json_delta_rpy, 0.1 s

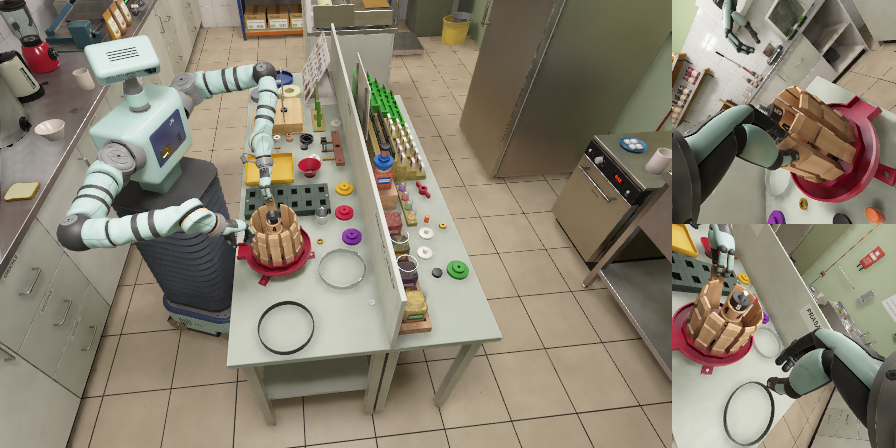R 490 -340 342, 1 0 -100, 71 71 1, 19, tips 12 24 104, 17 55 105, 3 55 105. L 447 -38 230, 15 -15 -98, -39 90 -20, 6, tips 12 -29 105, 17 -46 106, 3 -48 105. Base. Camera 937 -976 1221, -16 65 -74, 97 24 0

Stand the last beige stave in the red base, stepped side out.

{"left": {"position": {"x": -0.4, "y": 0.3, "z": -0.9}, "rotation": {"roll": 0.3, "pitch": 1.1, "yaw": 0.0}, "grip": 0.00}}
